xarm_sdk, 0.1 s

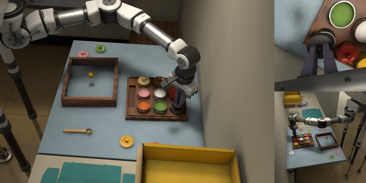R 842 -209 97, 0 -1 -100, -59 81 0, 12. Base. Camera 573 -955 1026, 9 65 -75, 99 -11 2
arm.set_servo_cartesian([842.4, -208.6, 97.2, -179.7, -0.2, -144.0])
arm.set_gripper_position(96)
base.move(0.0, 0.0, 0.0)

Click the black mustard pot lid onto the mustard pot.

arm.set_servo_cartesian([842.0, -197.9, 94.2, -179.9, -0.2, -144.0])
arm.set_gripper_position(49)
